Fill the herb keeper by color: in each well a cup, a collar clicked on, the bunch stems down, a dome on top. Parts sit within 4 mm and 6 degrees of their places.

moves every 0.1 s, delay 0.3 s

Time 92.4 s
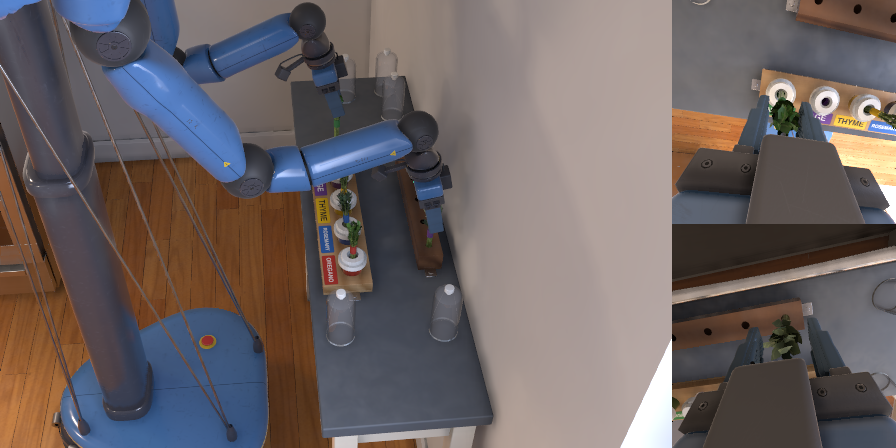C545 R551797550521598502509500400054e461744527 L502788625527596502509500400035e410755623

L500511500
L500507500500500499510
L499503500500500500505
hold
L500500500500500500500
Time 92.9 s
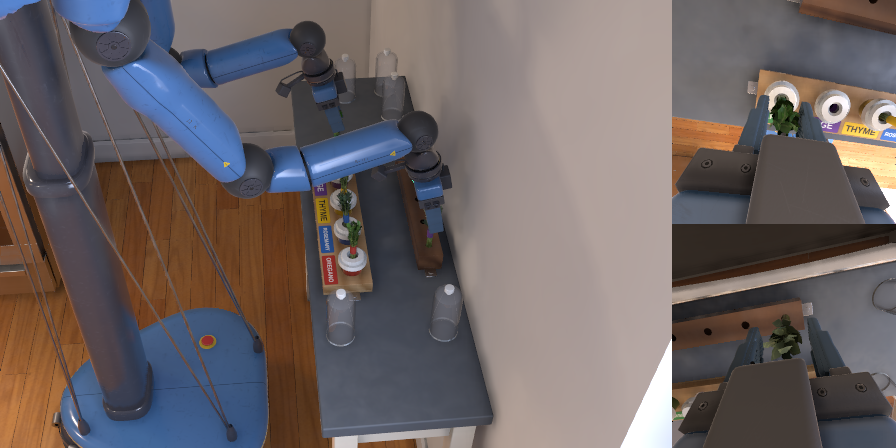C545 R551797550521598502509500400054e461744527 L503796625528596502509500400035e408755623

hold
R500500500
hold
hold
hold
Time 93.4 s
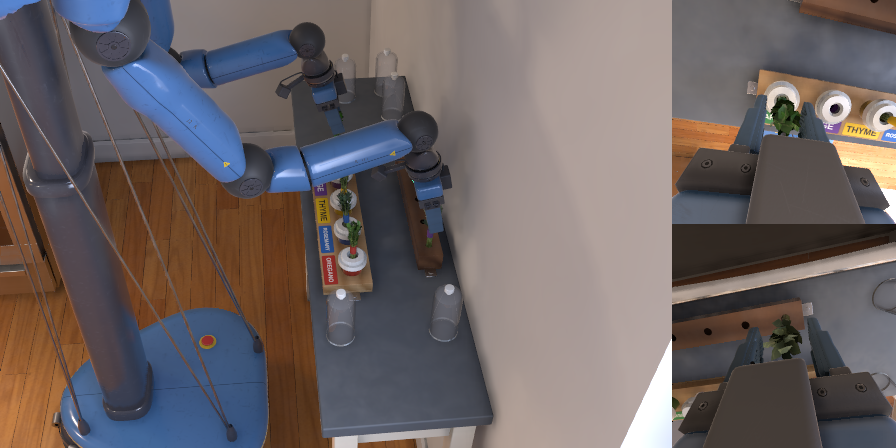C545 R551797550521598502509500400054e461744527 L502796626527596502509500400040e408755623

hold
hold
hold
R500500500500500500478 L500500500500500500514
hold
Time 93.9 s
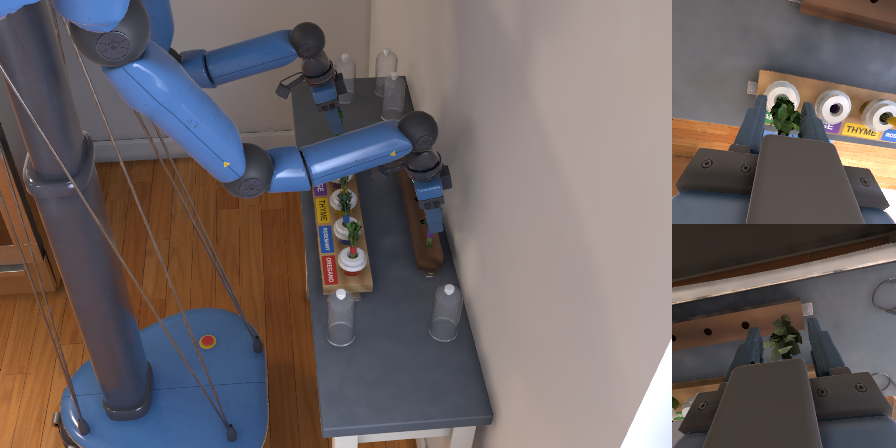C545 R550797550521598502509500400054e461744527 L502796625527596502509500400040e408755623

hold
hold
hold
hold
hold
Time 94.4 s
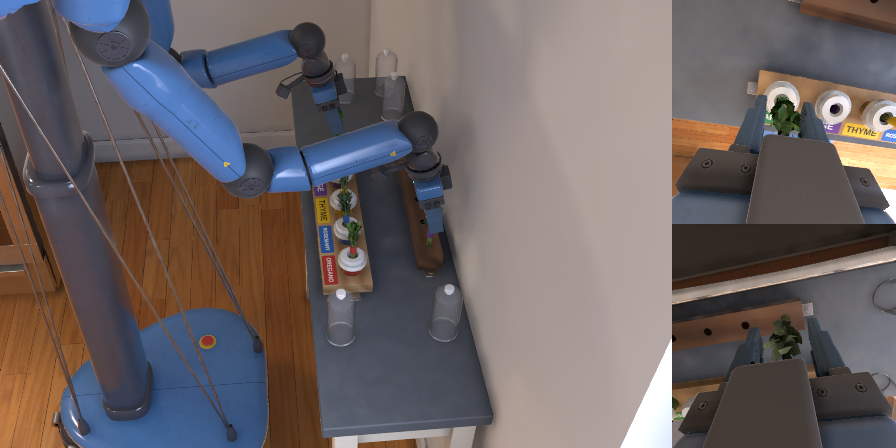C545 R551797550521598502509500400054e461744527 L503796625527596502509500400053e408755623

hold
hold
hold
R500495500500500500496 L499494500
R500486500 L499484500
R500478500 L500477500
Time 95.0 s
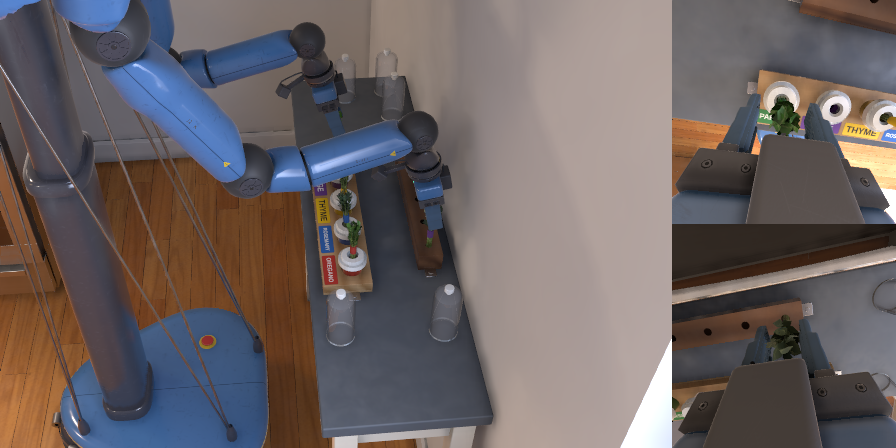C545 R551797550521598502509500400035e461744527 L503796625527596502509500400054e408755623

R499475500 L500475500
R496477504 L503478507500500500519
R490482512 L508483519
R482485521 L514486532500500499500
R475485529 L518487542
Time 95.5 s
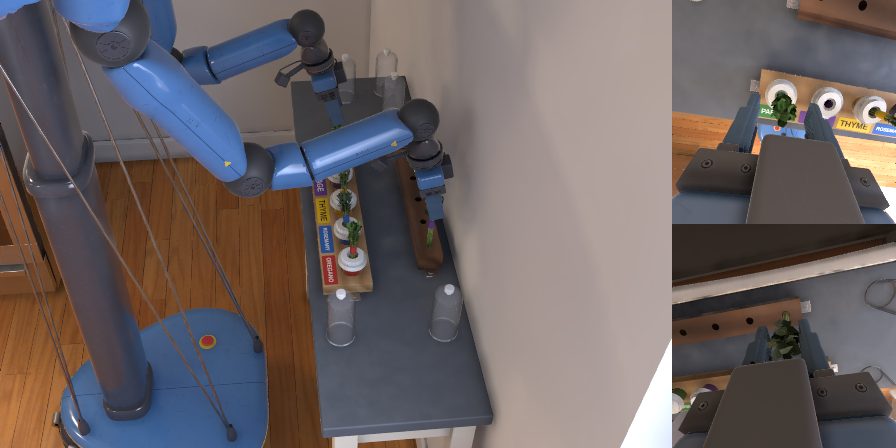C545 R550788550521598502509500400034e462744528 L503786626528596502509500400054e411755623

R471485533 L520490548500500498500
R470486535 L521493550501500497500
R469489536 L522498550501500496500
R469492536 L522505549501500496500
R469496536 L521511548501499496500
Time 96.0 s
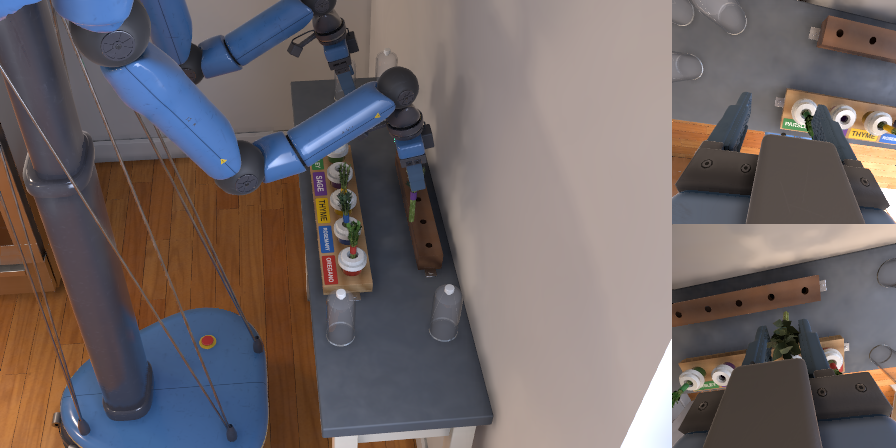C545 R538779564521598502509500400034e455746533 L512779647530595502509499400073e424754627

R468499536 L521514548501499496500
R468500536 L521515548501500496500
R468500537 L521514548501500496500
R470500535 L521513546
R473500531 L520512543501500498500
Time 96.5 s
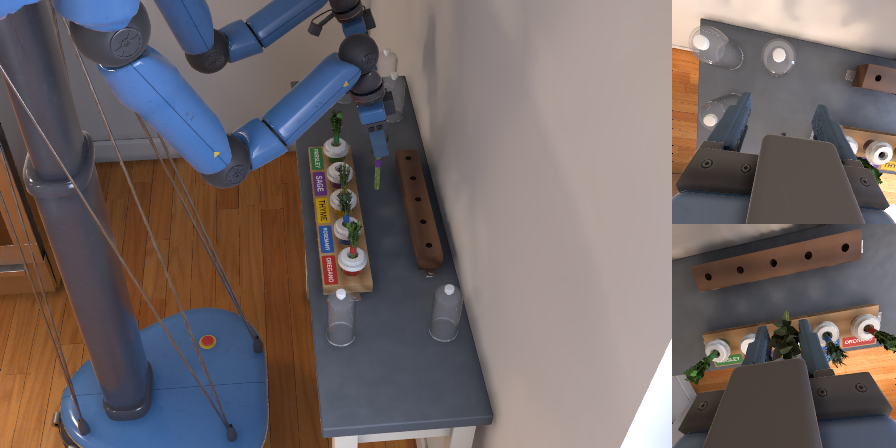C545 R520776585521598502509500400034e448747539 L524784674537593503509499400073e436750637

R479501525 L517510536
R484503518 L512508526
R490503510 L507505515
R496501503
L500500499
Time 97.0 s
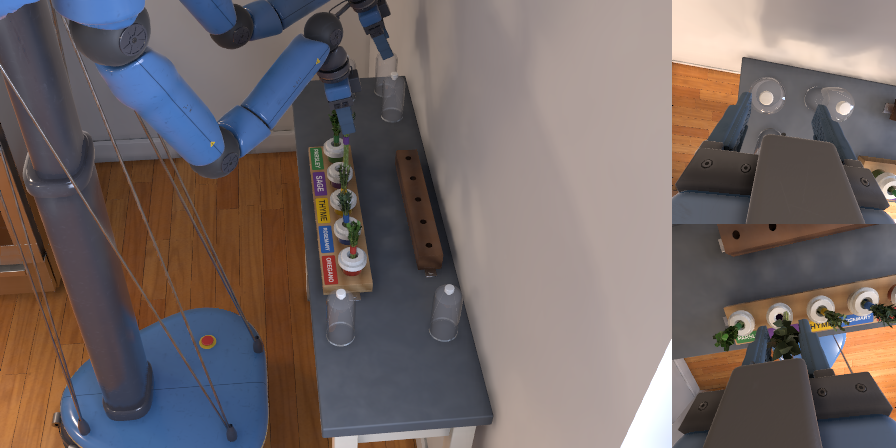C545 R506777602521598501509500400034e444747545 L534791698540592503509500400073e447743650

hold
hold
hold
R500502500 L500511501
R501504500 L500522501
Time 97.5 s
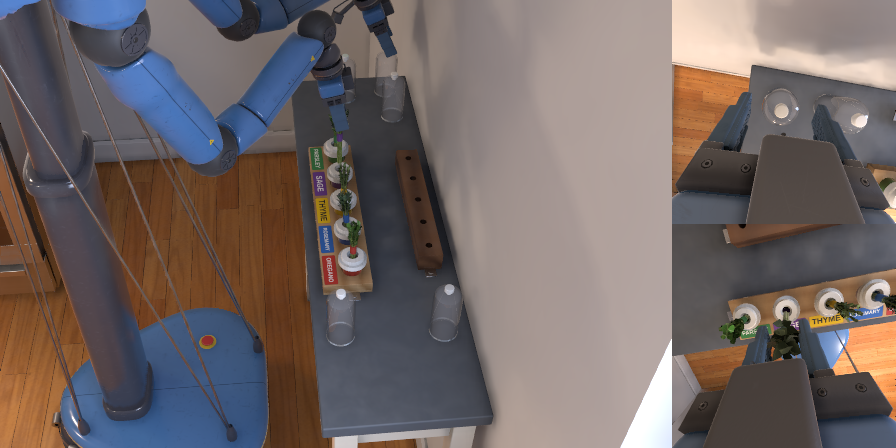C545 R504777603521598502509500400034e444747545 L535792700540591504509500400073e447742650

R501505499 L500526500
R501506499 L500526500
R500512499 L500524500
R500517500 L500518500
R499522500 L500509500
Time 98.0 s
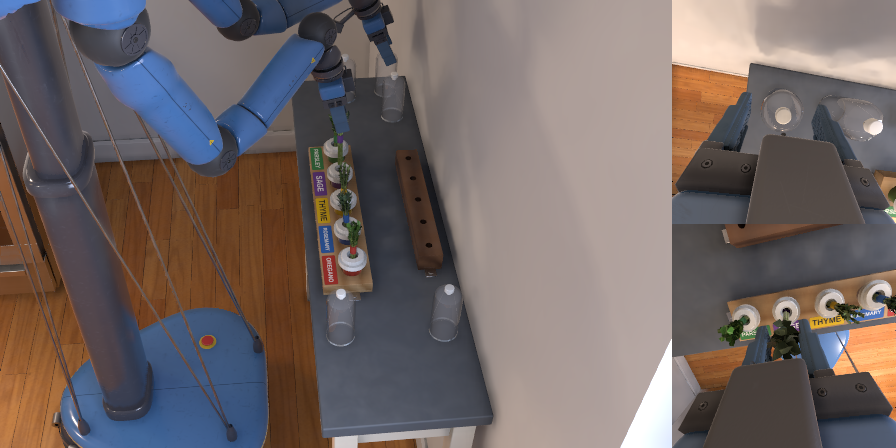C545 R505779603521598502509500400034e444747544 L535801700540592504509500400073e448742651

R499526500
R499523500
R500517500
R500513500
R500510499500500500510
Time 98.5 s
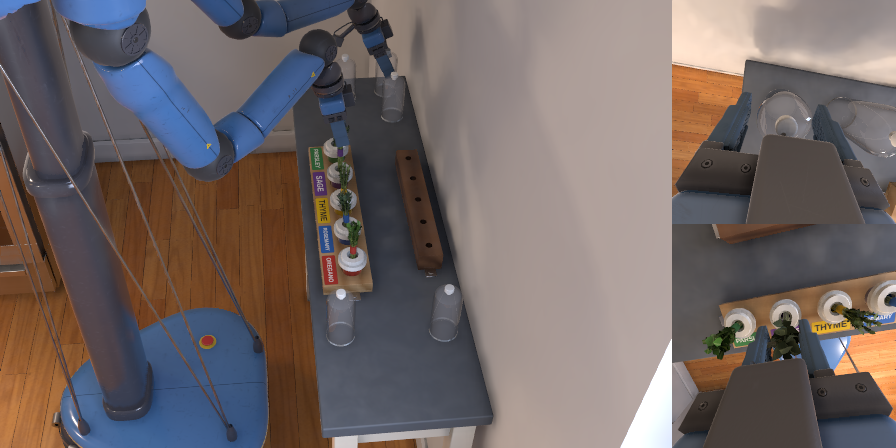C545 R505791603521598502509500400034e442748542 L535808700540591504509500400073e448742651

R500505499500500500505
hold
hold
hold
hold
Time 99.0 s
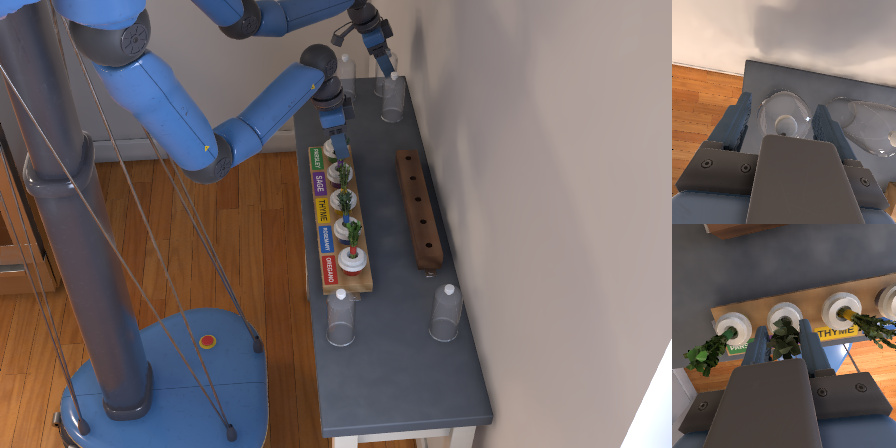C545 R505796603521598502509500400044e441749542 L535808700540591504509500400073e448742651

hold
hold
hold
R499500500500500500515 L499500500500500499480
hold
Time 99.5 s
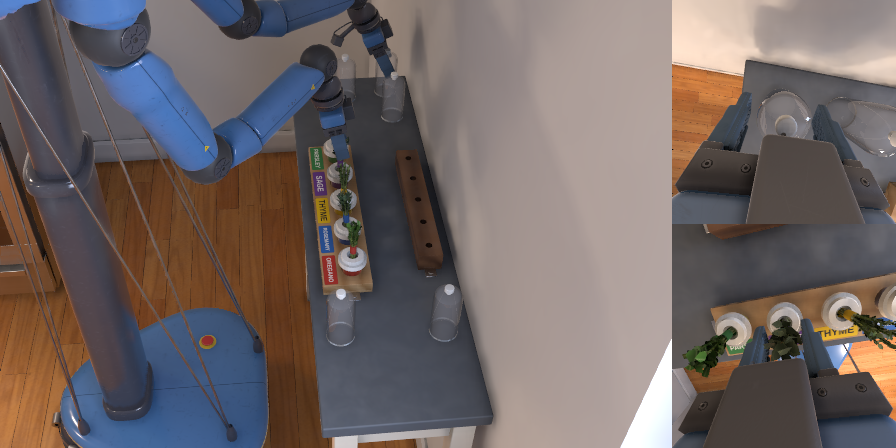C545 R505796603521598502509500400039e441749541 L535808700540591504509500400073e448742651

R500499500
hold
hold
R500500500
R500494500 L499494498
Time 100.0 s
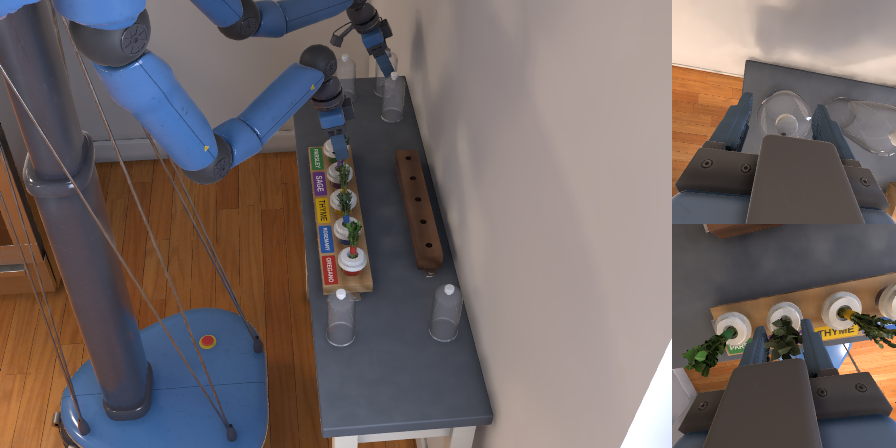C545 R505796603521598502509500400049e441749542 L535808700541591504509500400058e448742651

R500484500 L498483496500500500493
R500477500 L493472489500500500504
R499475500 L485466478
R502477494500500500519 L479466468
R508483483 L476468463
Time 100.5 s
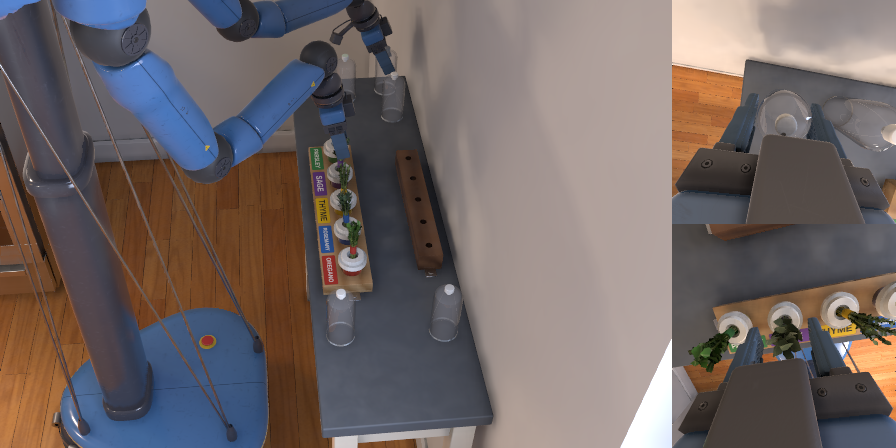C545 R505792603521598502509500400054e442748542 L535803699541591504509500400058e445744649

R514487471 L475470460500500499500
R519488461500500499500 L475473458
R522488456500500498500 L476475458
R523490454500500498500 L477476457
R524492454500500497500 L479476455499500499500
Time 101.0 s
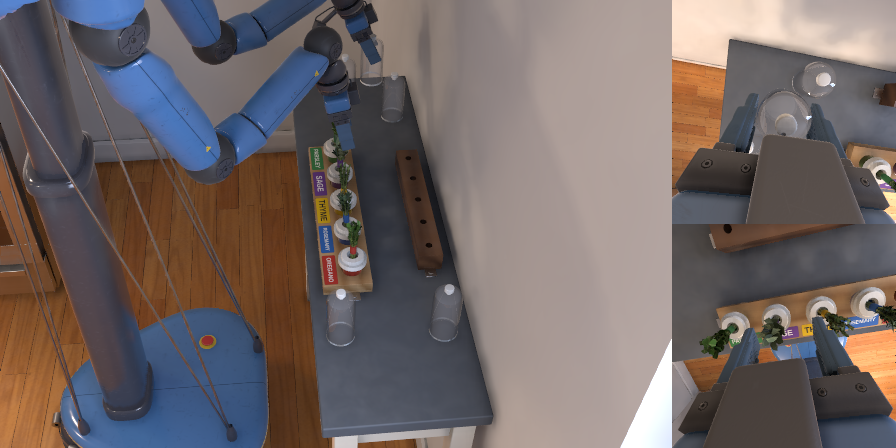C545 R509781594521598502509500400073e443749538 L522785681542591504509501400058e430752635

R523495454500500496500 L480477454
R523499454500500496500 L482478453
R523504454500501496500 L486479451
R524507454500501496500 L489481449500501500500
R524511455500500496500 L492483448
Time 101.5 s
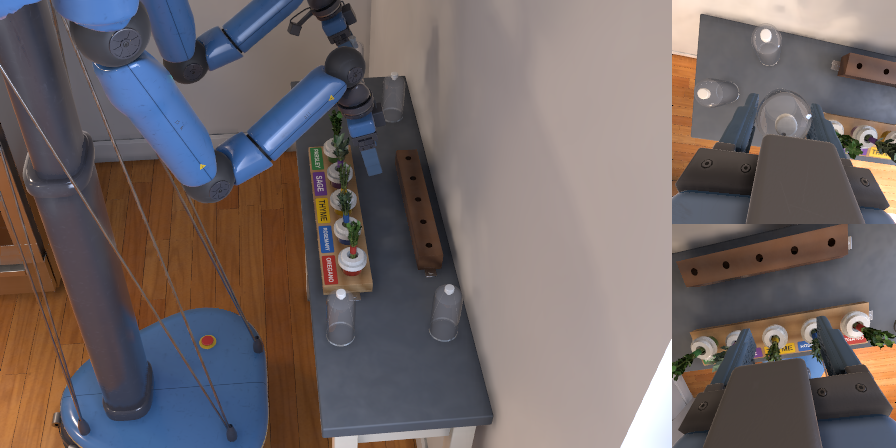C545 R522777568526596503509501400073e443751528 L510772656543590504510500400058e418755626

R523513455500500495500 L496486447
R522513455500500495500 L499488447
R522512455500500496500 L500489446
R523511455499500496500 L501492445
R524508454499500496500 L502496444499500501500
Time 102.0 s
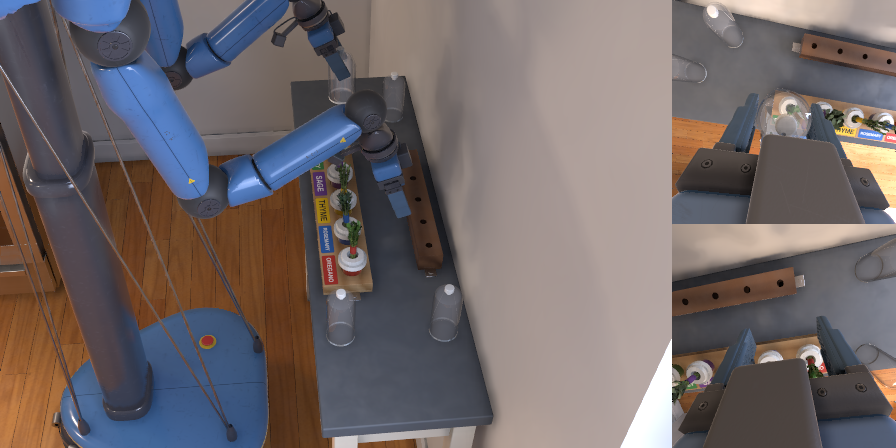C545 R535783543534594504509501400073e442752521 L505762628543590505509501400058e415755623

R524507454500500497500 L503499444
R522507456500501498500 L504503447
R520507459500501498500 L503509451499501501500
R516507467 L502511461
R512507476 L502510473499500501500
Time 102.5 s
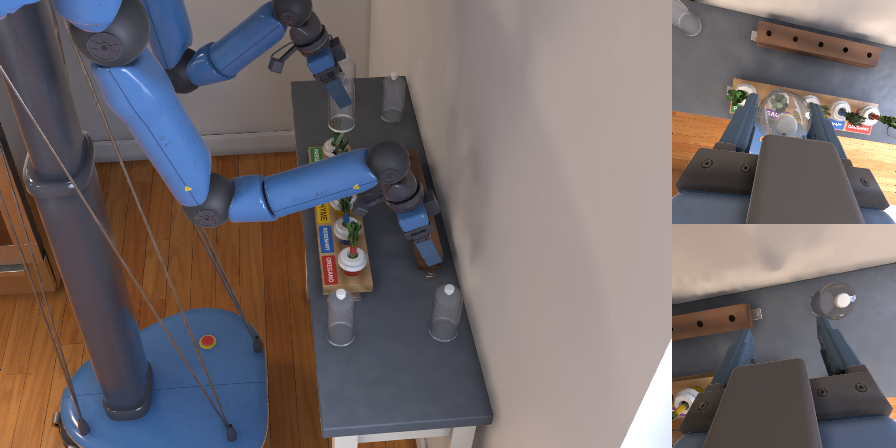C545 R548788517539592504509500400073e448751515 L506760598542591504509500400058e422754617

R507504485 L501508484
hold
R500500500
hold
hold
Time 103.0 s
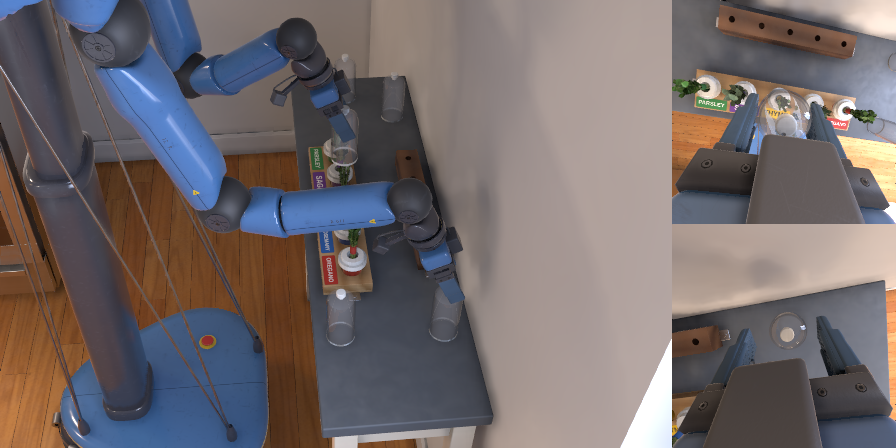C545 R555792503540591504509500400073e453749511 L507765581541591504509500400058e425754614

R500510500 L500501499
R500521501 L500503498
R499527501 L500504498
R500527500 L500505499
R500524500 L500509500
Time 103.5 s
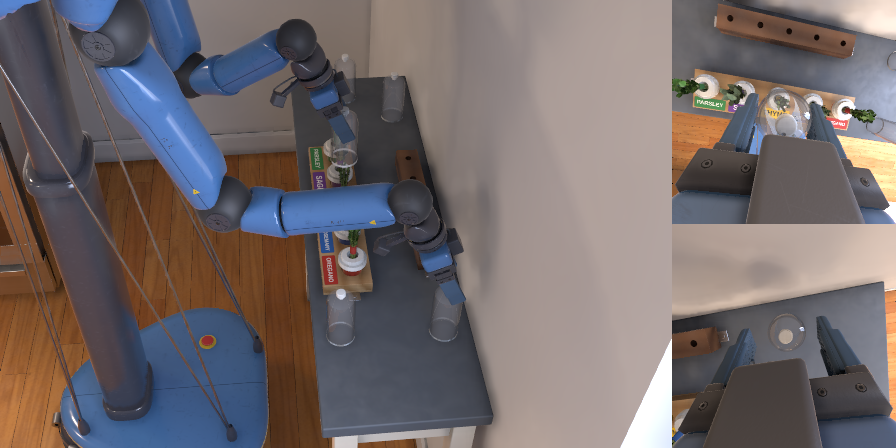C545 R555795503540591503509500400073e453749511 L507765582541591503509500400058e424754614

R500518500 L499514499
R499509500 L499520500
R499502500 L499525501
L500527501
L500527501
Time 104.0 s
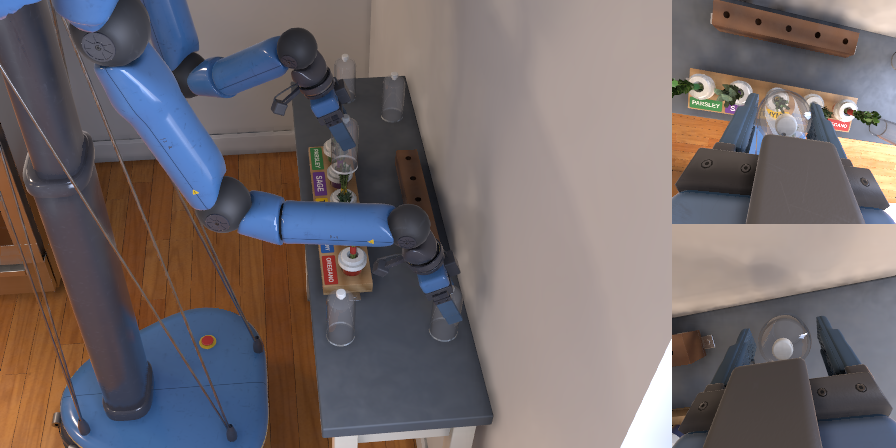C545 R555808503540591503509500400073e452749511 L507771581541591503509500400058e422754616

L499526502
L499524502
L500519501
L500513500
L499510500
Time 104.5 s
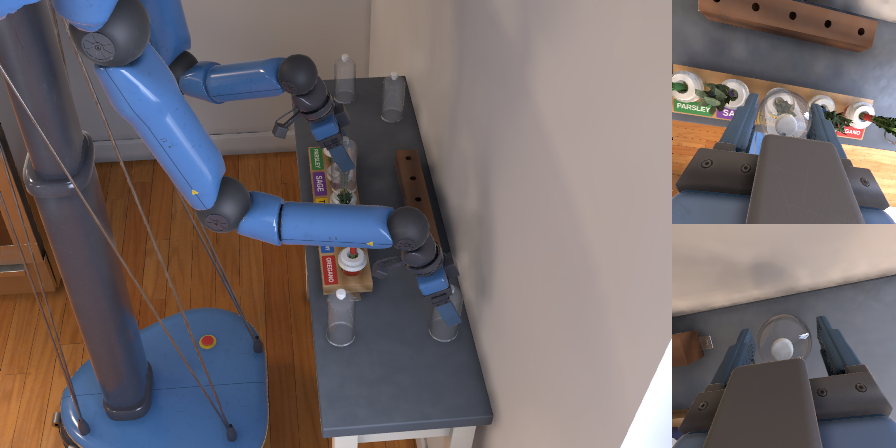C545 R555808503541591503509500400073e452749511 L507786582541591503509500400058e416755619

L499508500
L500504500
L500501500
hold
hold
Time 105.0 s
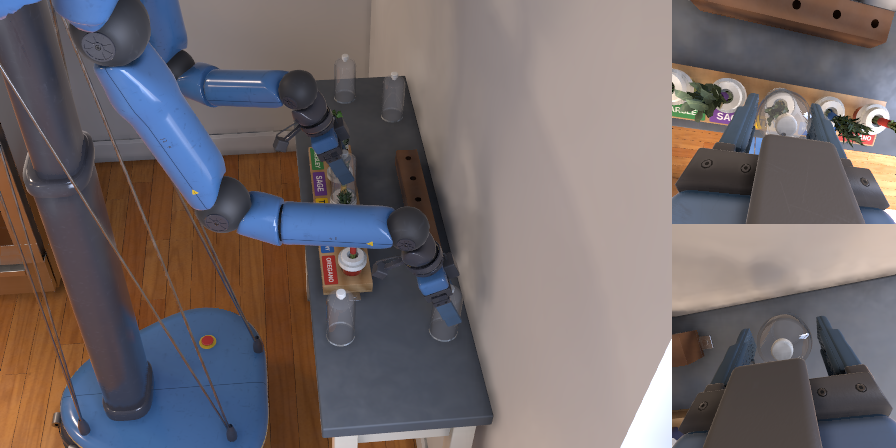C545 R555808503541591503509500400073e452749511 L507793582541591503509500400058e415755619

R501500500500500500479 L500501500500500500515
hold
hold
hold
hold
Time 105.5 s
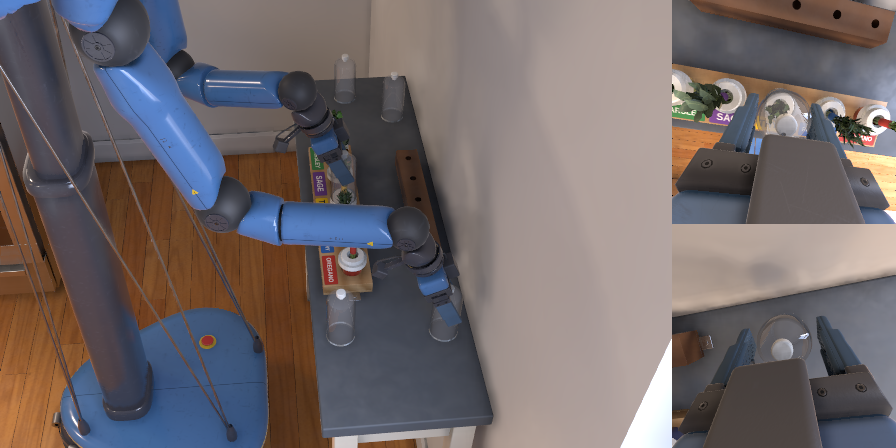C545 R555808503541591503509500400073e452749511 L507793582541591504509500400058e415755619

hold
hold
hold
R499494502500500500493 L500492500
R498484504500500500504 L500478500
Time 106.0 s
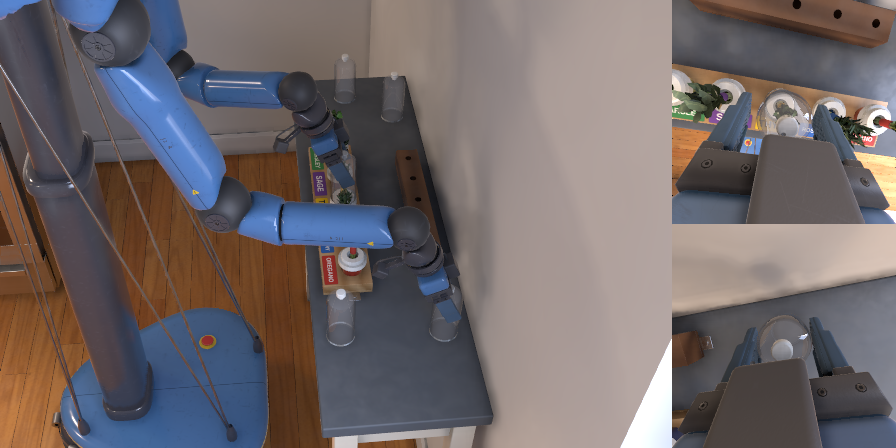C545 R555808503541591503509500400058e452749511 L507793582541591504509500400073e415755619

R496474512 L500469500
R492467524 L499467500
R487465533 L502473506
R484467538 L506482516
R482468539 L510487528
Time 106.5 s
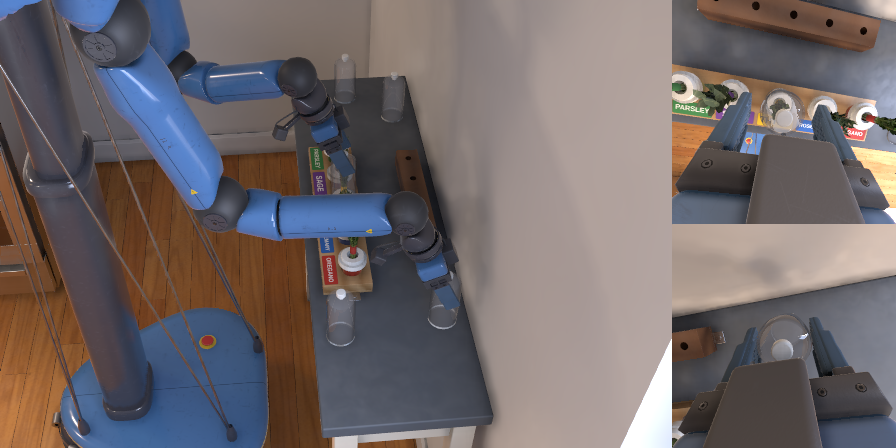C545 R554797509541591503509500400058e450750513 L507781582541591503509500400073e418755618

R479470539 L514488539
R476472538 L517489545
R472474536 L518492547
R469475535 L517495548
R466476534 L516499549
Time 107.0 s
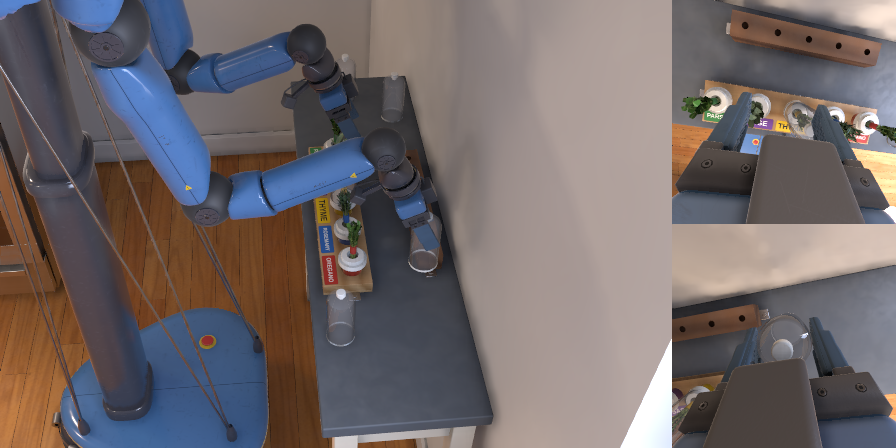C545 R542780530541591503508500400058e443752518 L513773599541591503509499400073e421755619

R464477532 L516504548
R463480531 L516510547
R463484531 L515515547
R464490529 L514518546
R470496523 L514519545
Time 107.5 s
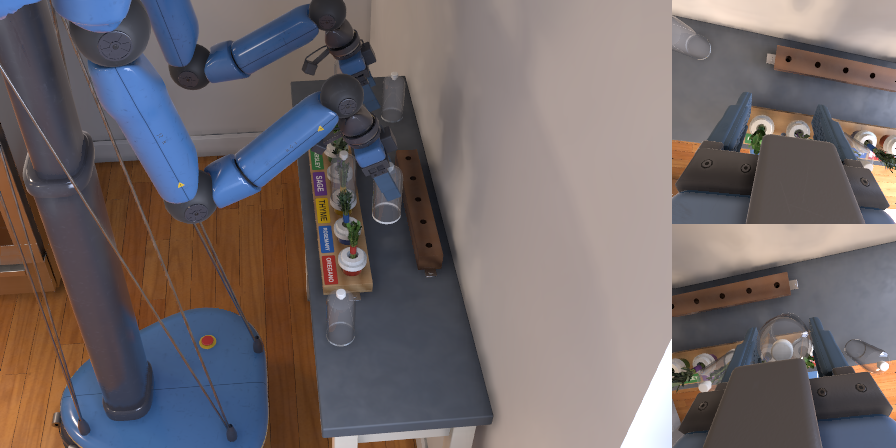C545 R524767548541591503508500400058e435754521 L523774625541591503509499400073e426754623

R478501517 L514518545
R487503510 L515516545
R495502504 L516515546
L516513545
L514512541
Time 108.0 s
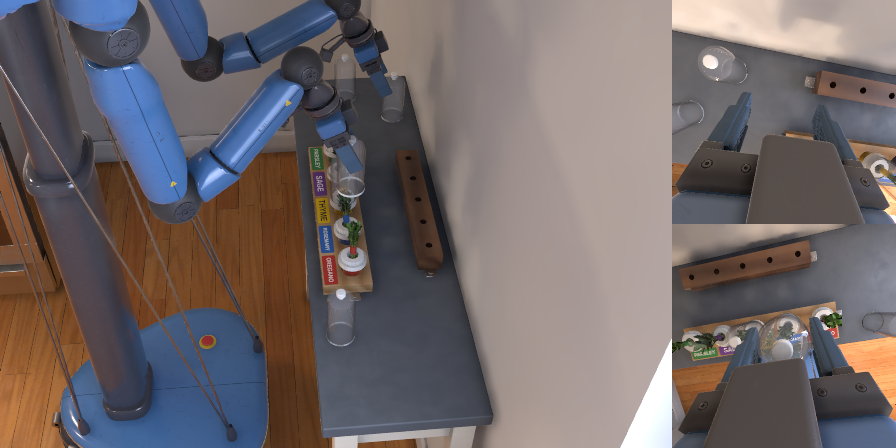C545 R509765560541591503508500400058e429755522 L531784651541591503509499400073e433752629

L511511534
L508508524
L505505514
L501502506
hold
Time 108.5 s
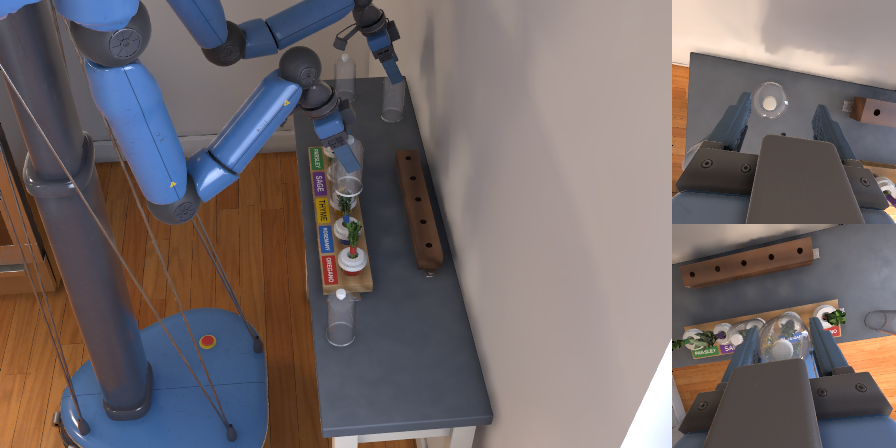C545 R509765560541591503509500400058e429755521 L538791673541591503509499400073e442748637

hold
hold
hold
R499501500 L500510501
R499503501 L501521502
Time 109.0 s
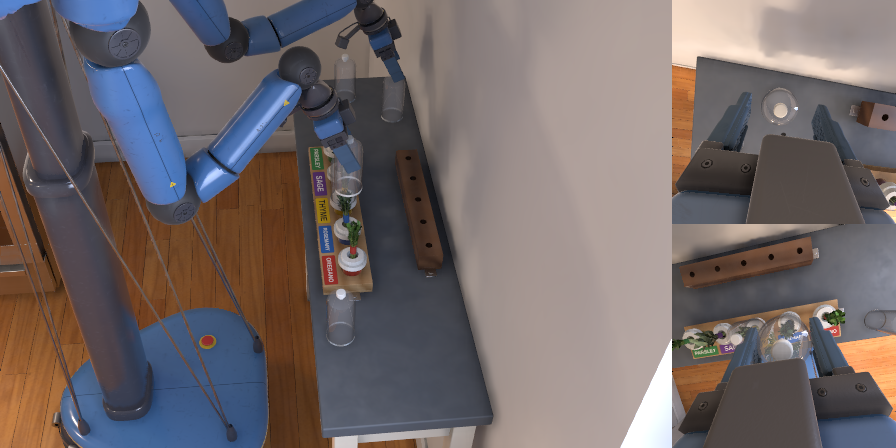C545 R509765560541591503509500400058e429755521 L538792673541591503509500400073e442748638

R498504501 L500527501
R498504501 L500527500
R499508501 L500523500
R499514501 L500517500
R499521500 L500510500
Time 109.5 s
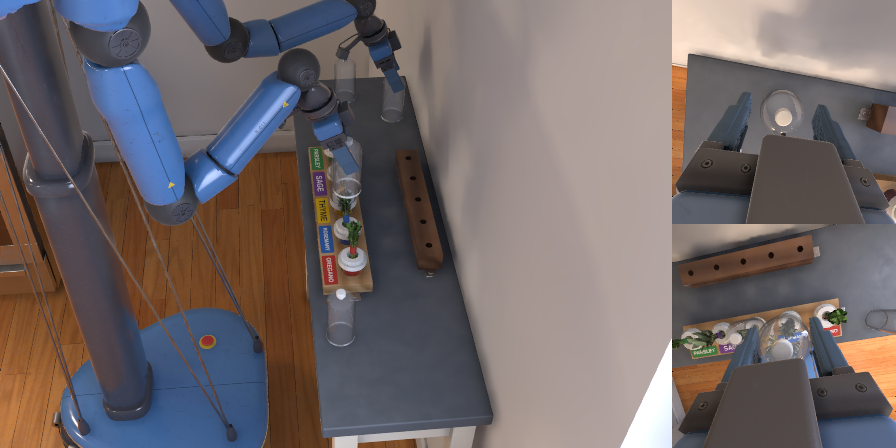C545 R508767560541591503509500400058e428755521 L539803674541591503509500400073e442748638

R500525499
R501526499
R501527499 L499499499
R501527499
R501525499
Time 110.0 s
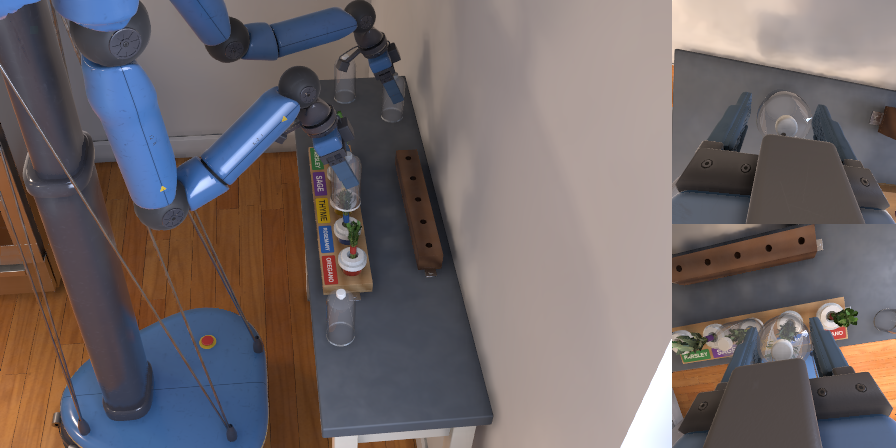C545 R509779560541591503509500400058e423755518 L539808674541591503509500400073e443748638

R500519499
R500513500
R500510500
R500507500
R499504500
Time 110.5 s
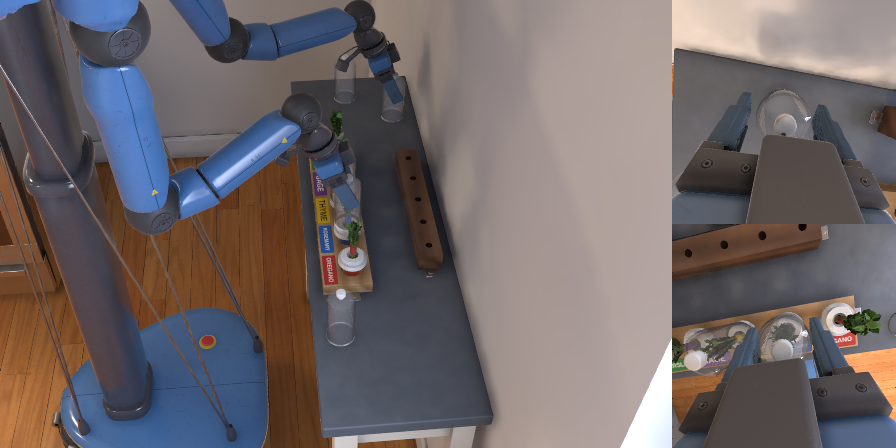C545 R509791560541591503509500400058e420755516 L539808674541591503509500400073e442748638

hold
hold
hold
hold
hold
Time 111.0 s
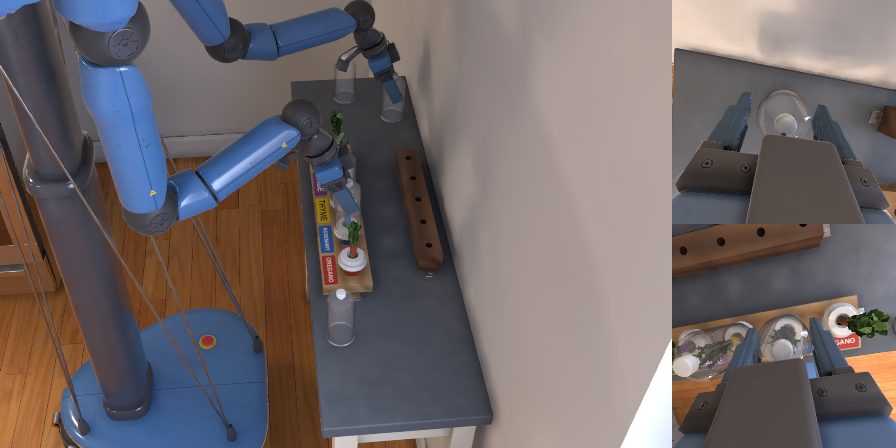C545 R509793560541591503509500400058e419755515 L538808674541591503509500400073e442748638

hold
hold
hold
hold
hold
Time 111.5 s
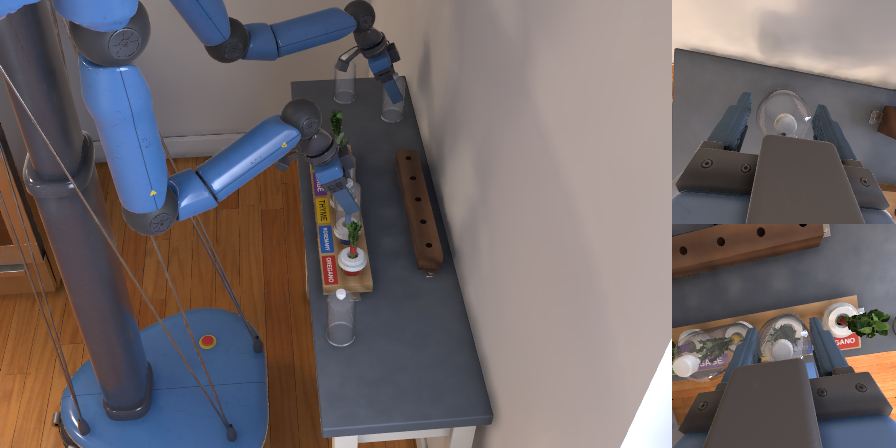C545 R509793560541591503509500400058e419755515 L539808674541591503509500400073e442748638

hold
hold
hold
hold
hold
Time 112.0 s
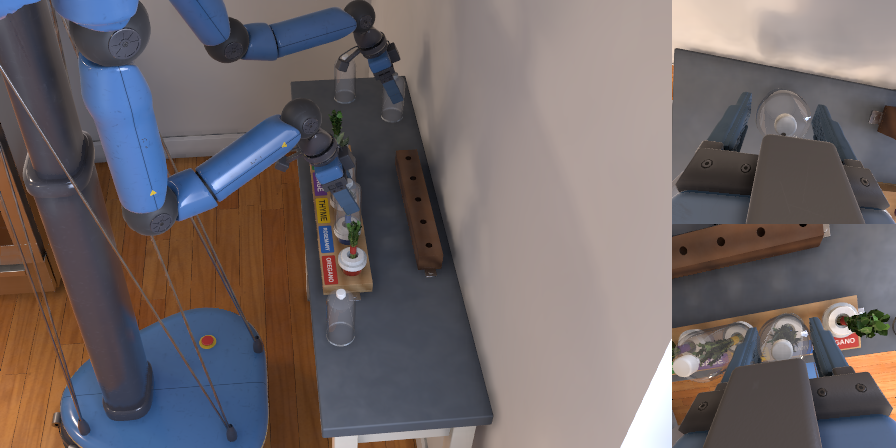C545 R509793560541591503509500400058e419755515 L539808674541591503509500400073e442748638

hold
hold
hold
hold
hold
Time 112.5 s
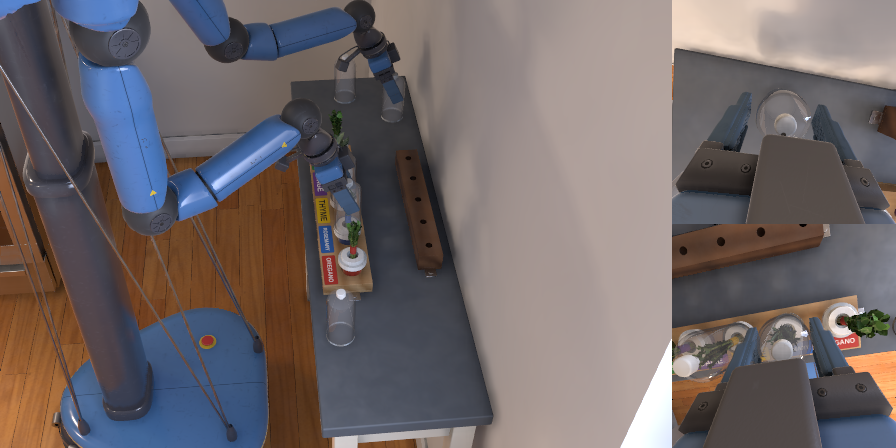C545 R509793560541591503509500400058e419755515 L539808674541591503509500400073e442748638

hold
hold
hold
hold
hold
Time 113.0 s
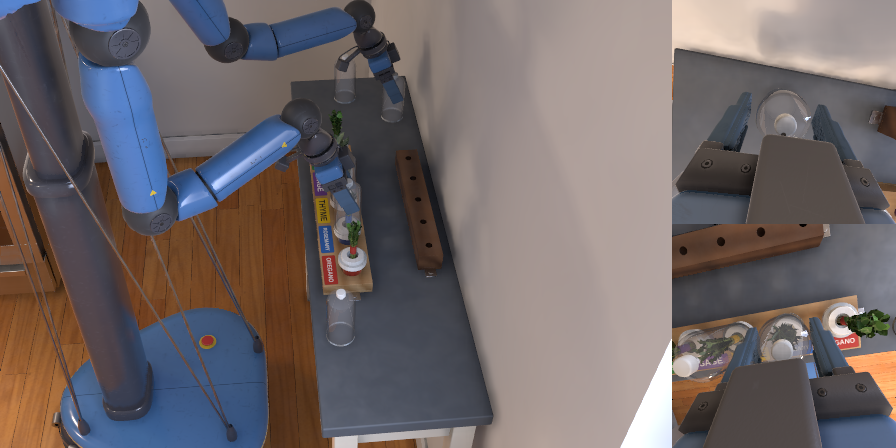C545 R509793560541591503509500400058e419755515 L539808674541591503509500400073e442748638

hold
hold
hold
hold
hold
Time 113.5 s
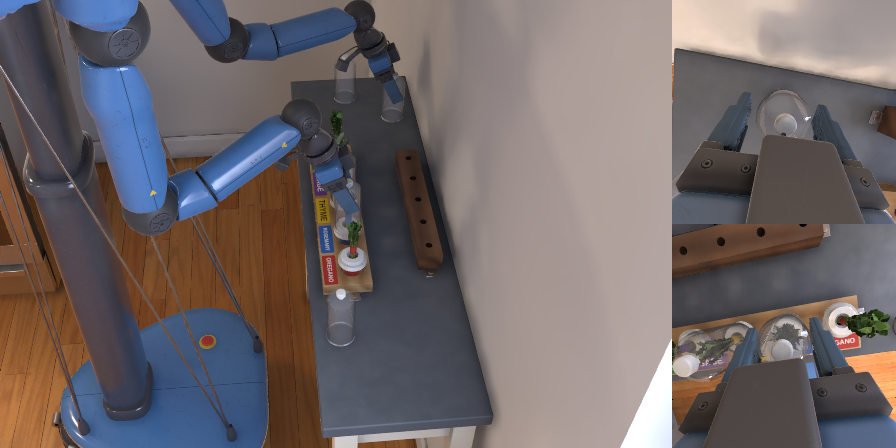C545 R509793560541591503509500400058e419755515 L539808674541591503509500400073e442748638

hold
hold
hold
hold
hold
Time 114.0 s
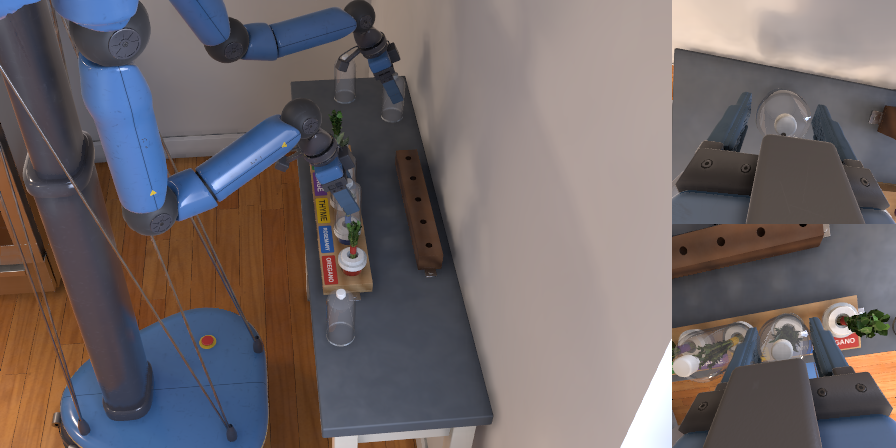C545 R509793560541591503509500400058e419755515 L539808674541591503509500400073e442748638

hold
hold
hold
hold
hold
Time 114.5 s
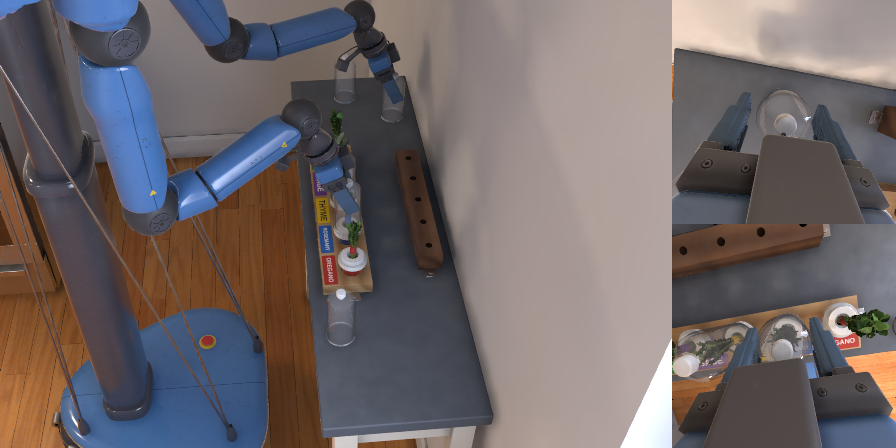C545 R509793560541591503509500400058e419755515 L539808674541591503509500400073e442748638

hold
hold
hold
hold
hold
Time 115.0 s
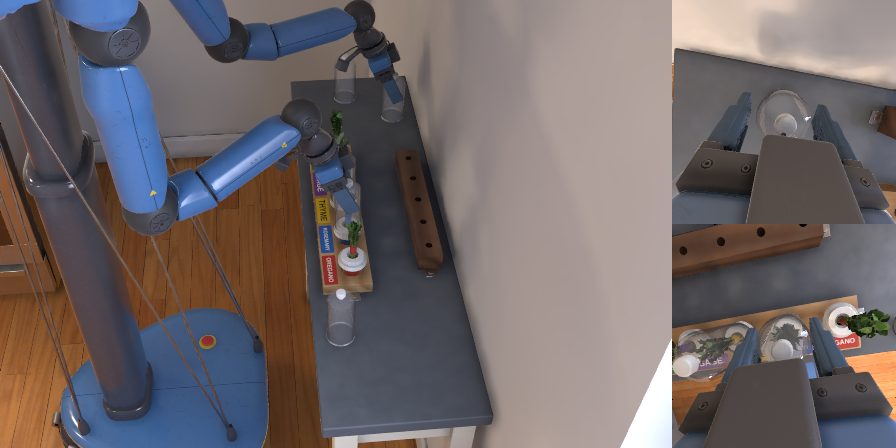C545 R509793560541591503509500400058e419755515 L539808674541591503509500400073e442748638

hold
hold
hold
hold
hold
